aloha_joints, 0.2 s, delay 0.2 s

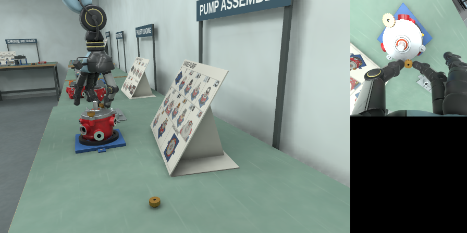R joints 31 24 20 122 -13 36 -128, 581 -129 134, 1 0 -100, -59 81 0, 19, tips 0 -23 176, 30 96 176, 0 19 177, -30 96 176. Torso joints 528. Base. Camera 437 -1064 338, 40 87 -28, 90 -42 -2
[0.541, 0.418, 0.349, 2.127, -0.232, 0.626, -2.232, 0.12, 0.000, -0.023, 0.176, 0.030, 0.096, 0.176, 0.000, 0.019, 0.177, -0.030, 0.096, 0.176, 0.528, 0.000, 0.000, 0.000]

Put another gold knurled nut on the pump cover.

[0.376, 0.403, 0.154, 2.124, -0.103, 0.615, -1.550, 0.03, 0.000, -0.016, 0.174, 0.030, 0.096, 0.176, 0.000, 0.007, 0.173, -0.030, 0.095, 0.176, 0.528, 0.000, 0.000, 0.000]
